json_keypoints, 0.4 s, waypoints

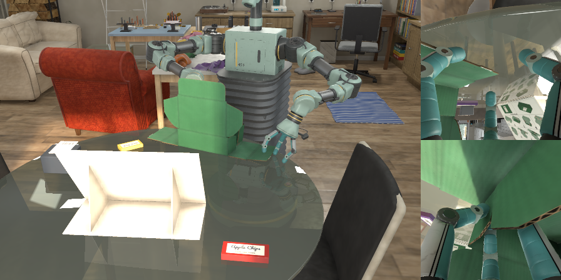R 557 -128 44, 43 -1 -90, 2 100 0, 0, tips 0 -10 145, 3 2 145, -6 3 145. L 577 297 31, 36 -34 -87, 34 91 -22, 83, tips 0 50 146, 44 -21 146, -43 -25 147. Base. Camera 2006 712 762, -82 -40 -41, -44 90 -2
{"right": {"points": [505.3, -126.8, 153.0, 556.4, -137.8, 44.5, 556.8, -117.8, 44.5], "thumb": [0.0, -10.2, 144.6], "index": [2.9, 2.3, 145.3], "middle": [-6.3, 2.6, 145.1]}, "left": {"points": [533.2, 338.6, 134.4, 594.6, 344.7, 19.2, 559.5, 250.1, 41.9], "thumb": [0.0, 50.4, 146.4], "index": [44.1, -20.7, 146.3], "middle": [-43.3, -25.0, 146.9]}, "base": [0.0, 0.0, 0.000]}

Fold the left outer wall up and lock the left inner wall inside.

{"right": {"points": [506.4, -125.9, 145.0, 556.2, -153.8, 36.2, 557.8, -100.7, 36.3], "thumb": [0.0, 14.3, 128.9], "index": [-27.4, -15.9, 116.3], "middle": [23.6, -14.1, 118.3]}, "left": {"points": [533.5, 322.4, 166.7, 595.3, 315.8, 51.3, 560.1, 222.7, 85.9], "thumb": [0.0, 50.3, 146.4], "index": [44.9, -24.4, 147.0], "middle": [-43.7, -24.8, 147.1]}, "base": [0.2, -0.2, 0.000]}
